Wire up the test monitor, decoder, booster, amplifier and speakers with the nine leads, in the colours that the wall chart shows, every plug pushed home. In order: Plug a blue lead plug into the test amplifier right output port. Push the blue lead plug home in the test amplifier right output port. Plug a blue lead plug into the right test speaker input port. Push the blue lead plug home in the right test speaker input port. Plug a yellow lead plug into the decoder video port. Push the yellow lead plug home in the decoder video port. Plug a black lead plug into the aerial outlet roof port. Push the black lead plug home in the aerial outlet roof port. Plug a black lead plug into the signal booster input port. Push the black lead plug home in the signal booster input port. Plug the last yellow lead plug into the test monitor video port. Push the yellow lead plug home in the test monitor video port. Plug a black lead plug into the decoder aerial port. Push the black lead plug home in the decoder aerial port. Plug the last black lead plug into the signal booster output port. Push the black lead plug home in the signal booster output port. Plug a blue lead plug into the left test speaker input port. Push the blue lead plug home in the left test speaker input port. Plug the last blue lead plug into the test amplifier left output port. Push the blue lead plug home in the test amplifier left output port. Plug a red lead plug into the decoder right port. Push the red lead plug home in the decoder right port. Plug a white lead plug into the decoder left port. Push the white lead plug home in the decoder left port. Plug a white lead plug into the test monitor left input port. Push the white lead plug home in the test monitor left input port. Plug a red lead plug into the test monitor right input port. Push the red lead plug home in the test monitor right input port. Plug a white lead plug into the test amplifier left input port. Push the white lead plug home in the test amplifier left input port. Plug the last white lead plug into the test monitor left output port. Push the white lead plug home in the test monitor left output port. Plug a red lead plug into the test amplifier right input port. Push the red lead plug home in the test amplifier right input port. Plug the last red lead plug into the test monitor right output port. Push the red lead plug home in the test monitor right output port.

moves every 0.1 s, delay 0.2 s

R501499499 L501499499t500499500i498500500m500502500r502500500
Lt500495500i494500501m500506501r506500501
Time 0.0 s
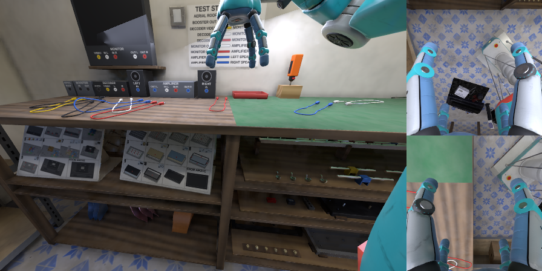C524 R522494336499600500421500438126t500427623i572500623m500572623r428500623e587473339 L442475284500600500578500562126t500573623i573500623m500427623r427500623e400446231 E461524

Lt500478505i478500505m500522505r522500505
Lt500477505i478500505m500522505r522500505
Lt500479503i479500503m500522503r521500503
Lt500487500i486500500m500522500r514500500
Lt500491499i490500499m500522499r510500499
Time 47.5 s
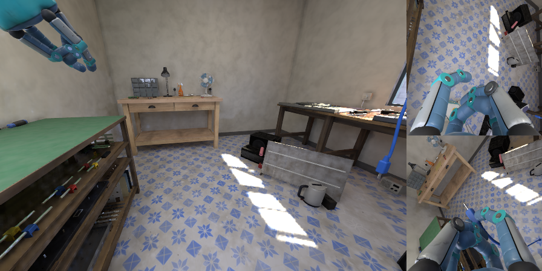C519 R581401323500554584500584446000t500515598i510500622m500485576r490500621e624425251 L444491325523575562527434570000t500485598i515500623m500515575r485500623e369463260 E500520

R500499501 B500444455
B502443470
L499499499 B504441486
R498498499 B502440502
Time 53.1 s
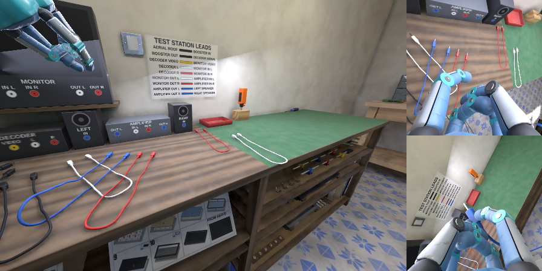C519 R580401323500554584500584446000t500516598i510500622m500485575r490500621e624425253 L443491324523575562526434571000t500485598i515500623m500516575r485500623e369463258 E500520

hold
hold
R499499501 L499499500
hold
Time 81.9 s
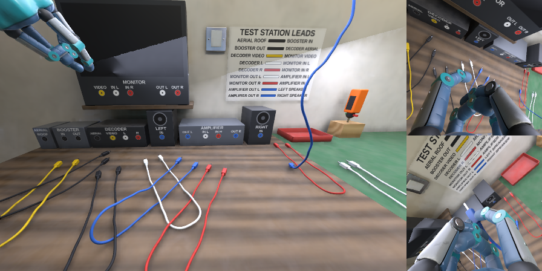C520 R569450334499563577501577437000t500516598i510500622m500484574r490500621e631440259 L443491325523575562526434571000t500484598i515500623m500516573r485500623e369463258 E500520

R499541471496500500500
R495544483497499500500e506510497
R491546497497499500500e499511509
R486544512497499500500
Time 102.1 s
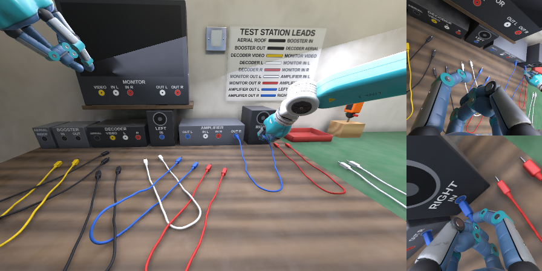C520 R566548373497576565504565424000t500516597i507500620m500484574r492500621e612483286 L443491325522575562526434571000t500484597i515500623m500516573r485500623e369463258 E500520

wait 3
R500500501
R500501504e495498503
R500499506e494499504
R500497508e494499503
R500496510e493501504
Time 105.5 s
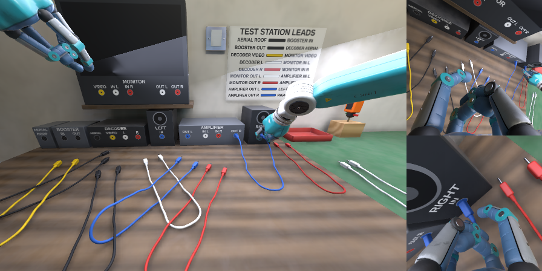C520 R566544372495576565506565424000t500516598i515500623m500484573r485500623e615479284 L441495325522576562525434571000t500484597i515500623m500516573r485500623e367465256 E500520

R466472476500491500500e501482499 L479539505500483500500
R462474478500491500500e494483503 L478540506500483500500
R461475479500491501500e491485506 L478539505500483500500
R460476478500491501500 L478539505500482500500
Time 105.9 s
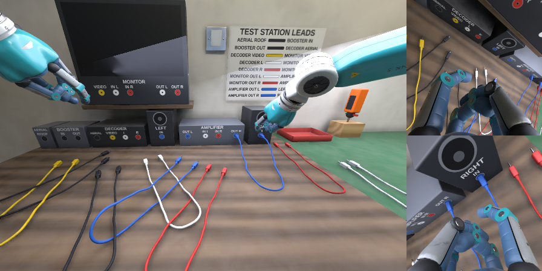C520 R554532360486576564516565426000t500516597i515500623m500484573r485500623e616472284 L432512328508576565510435575000t500484597i515500623m500516573r485500623e366472255 E500520

R460475479500490500500 L479539505499482500500
R460474479500490500500 L479538506499483500500e503519505
R460475479500491500500 L477538506500483500500
R460476479500491500500 L476536506500483500500
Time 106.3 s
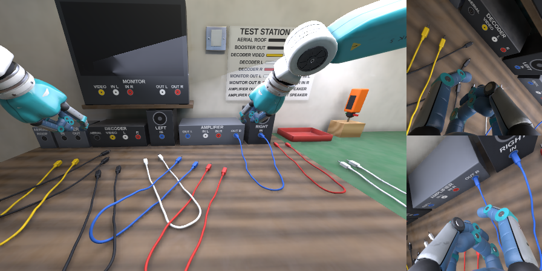C520 R536522352477576561526565429000t500516598i515500623m500484573r485500623e611466286 L422529331492576564490435576000t500484597i515500623m500516573r485500623e367481257 E500520

R460475480500491500500 L476533506500484500500
R460475479500491500500e478485507 L476527506500486500500
R461475478500491501500e478485506 L479519505500491500500
R461474479500490501500e478485505 L483513503
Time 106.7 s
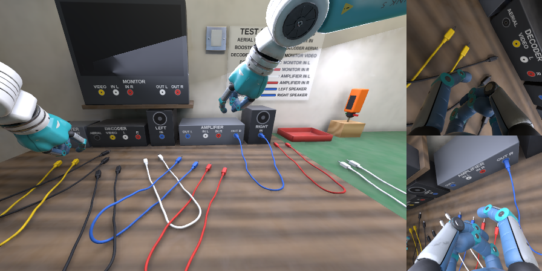C520 R519512343469576558536565433000t500516598i515500623m500484573r485500623e602461289 L411545334477576560472436571000t500484597i515500623m500516573r485500623e368489258 E500520

R460475479500490500500 L490506501500499500500
R460475480501491500500 L497501500
R463477481501492500500
R468479483500493500500
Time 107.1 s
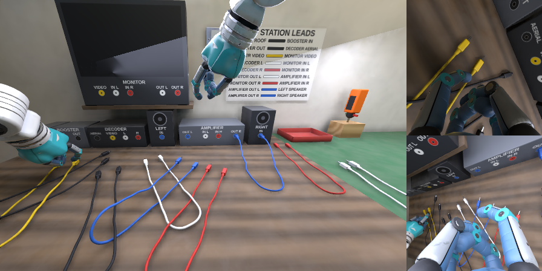C520 R501502334461576553545565439000t500516597i515500623m500484573r485500623e592455292 L405550335473577558468436570000t500484597i515500623m500516573r485500623e368491257 E500520

R475483486500494501500
R481488489500495501500
R490493494
hold
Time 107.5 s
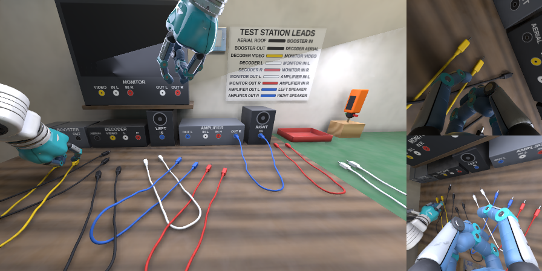C520 R489495327456575549550566444000t500516598i515500623m500484573r485500623e584452292 L405550335473577558468436570000t500484597i515500623m500516573r485500623e368491257 E500520

R500498499
hold
L499499501
L495503510
L491508519
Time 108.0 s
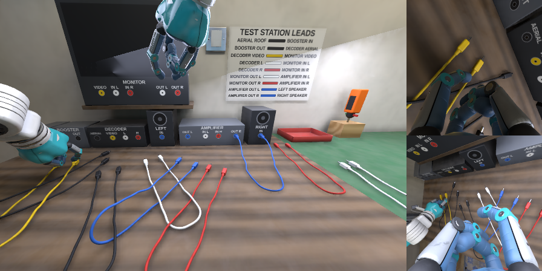C520 R487493326455575548551566445000t500516597i515500623m500484573r485500623e583452292 L405550335473577558468436570000t500484597i515500623m500516573r485500623e368491257 E500520

L492511518500499500500
L495510511
L497508504
L499507500
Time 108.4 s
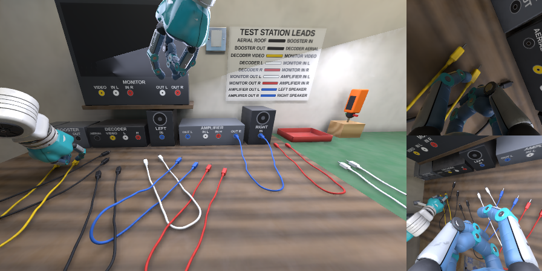C520 R487494326455575548551566445000t500516598i515500623m500484573r485500623e583452292 L402554342473577558467436569000t500484597i515500623m500516573r485500623e370494259 E500520

hold
L500500500
hold
hold
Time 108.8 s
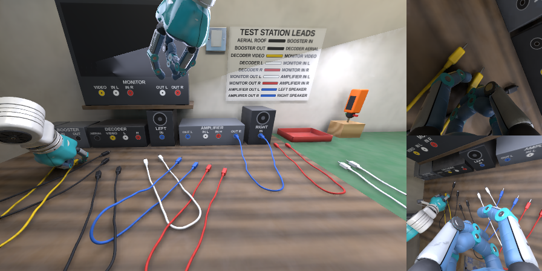C520 R487494326455575548551566445000t500516597i515500623m500484573r485500623e583452292 L402557343473577558467436569000t500484597i515500623m500516573r485500623e371495260 E500520

hold
Li490500499r510500499
Li483500491r517500491
Li482500490r518500490
Li482500489r518500489
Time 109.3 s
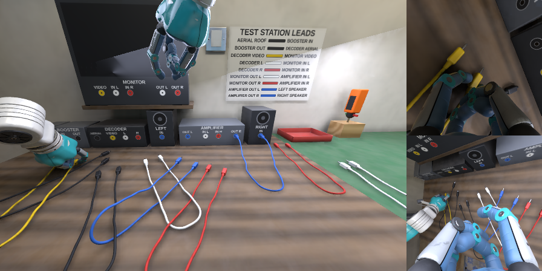C520 R487494326455575548551566445000t500516598i515500623m500484573r485500623e583452292 L402557343473577558467436569000t500484597i511500623m500516573r489500623e371495260 E500520

Li482500489r518500489
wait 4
L501486499500502500500
L503472500500505500500
L508463506500511500500
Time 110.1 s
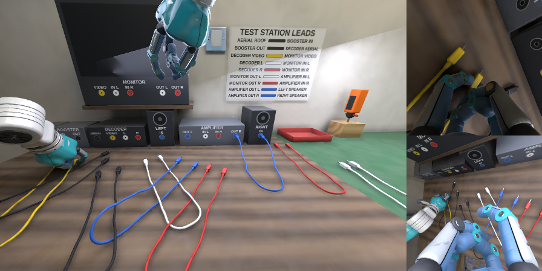C520 R487494326455575548551566445000t500516597i515500623m500484573r485500623e583452292 L402557343473577558467436569000t500484597i510500622m500516573r490500622e370494259 E500520

L514464513500516500500
L521476525500518500500e507488514
L524492533500517500500
L521504533500516500500
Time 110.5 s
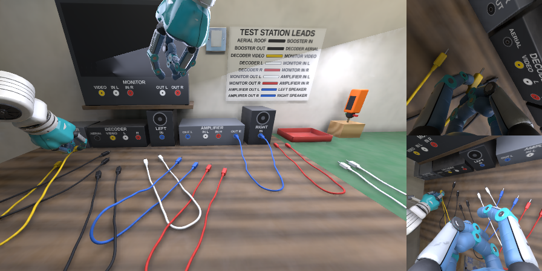C519 R487493326455575548551566445000t500516598i515500623m500484573r485500623e583452293 L406543347484577562480436574000t500484597i510500622m500516573r490500622e370487261 E500520

L514509528500513500500
L507510521500508500500
L502510515
L500506507
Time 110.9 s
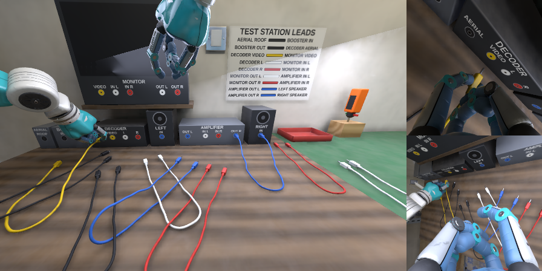C520 R487493326455575548551566445000t500516597i515500623m500484573r485500623e583452292 L414545361497577564496436577000t500484597i510500622m500516573r490500622e377490269 E500520

L500501501
hold
hold
hold
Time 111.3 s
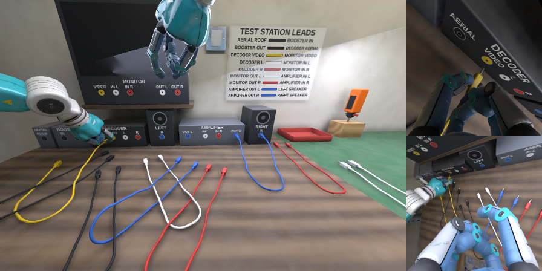C520 R487493326455575548551566445000t500516598i515500623m500484573r485500623e583452292 L415547364498577564497436577000t500484597i510500622m500516573r490500622e378491270 E500520

L499499502501500500500
L499499504
L499500505501499500500
L499499505
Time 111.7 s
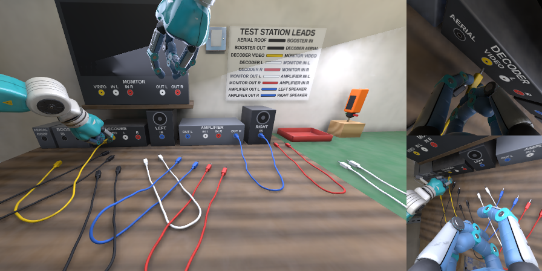C520 R487493326455575548551566445000t500516598i515500623m500484573r485500623e583452292 L414548365498576564497436576000t500484597i510500622m500516573r490500622e378492270 E500520

L500499505
L500498505
L500498504
L500498504
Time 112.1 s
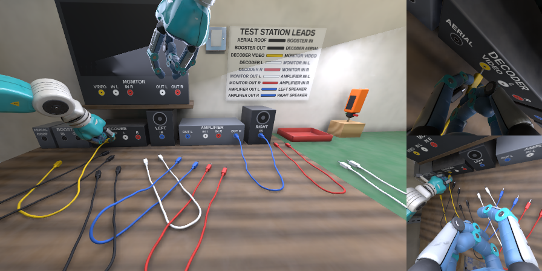C520 R487493326455575548551566445000t500516597i515500623m500484573r485500623e583452292 L414548367497576565497435576000t500484597i510500622m500516573r490500622e380492272 E500520

L500498504
L500498506
L500498507501500500500
L500499507
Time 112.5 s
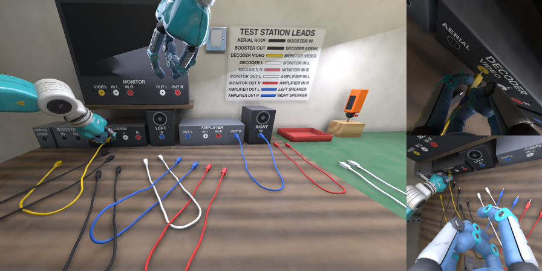C519 R487493326455575548551566445000t500516598i515500623m500484573r485500623e583452293 L414548369497576565497435576000t500484597i510500622m500516573r490500622e381492273 E500520

L500498505
L500498504
L500498502
L500499500
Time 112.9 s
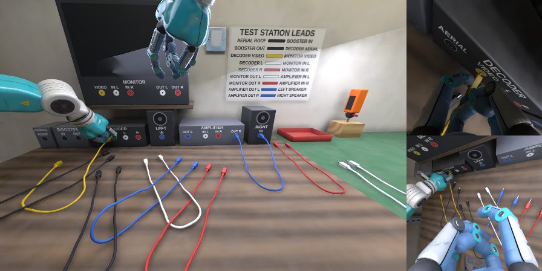C519 R487493326455575548551566445000t500516597i515500623m500484573r485500623e583452293 L414548370497576565497435576000t500484597i510500622m500516573r490500622e382493274 E500520

hold
L500498500
hold
hold
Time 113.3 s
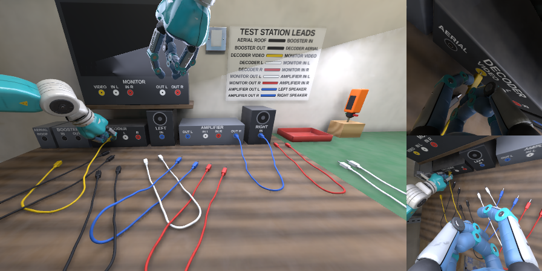C520 R487493326455575548551566445000t500516598i515500623m500484573r485500623e583452292 L414548370497576565497435576000t500484597i510500622m500516573r490500622e381493273 E500520

Li498500498r502500498
Li509500499r491500499
hold
L500499500i509500499r491500499
Li503500501r497500501
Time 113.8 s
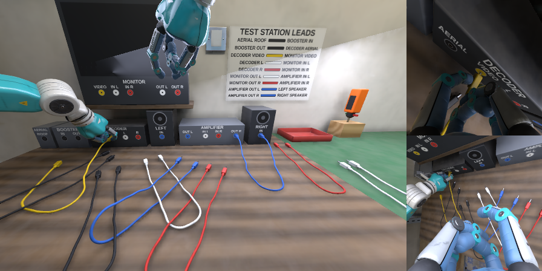C520 R487493326455575548551566445000t500516597i515500623m500484573r485500623e583452292 L414548370497576565497435576000t500484597i515500621m500516573r485500621e381493273 E500520

Li498500502r502500502
hold
hold
Li498500500r502500500
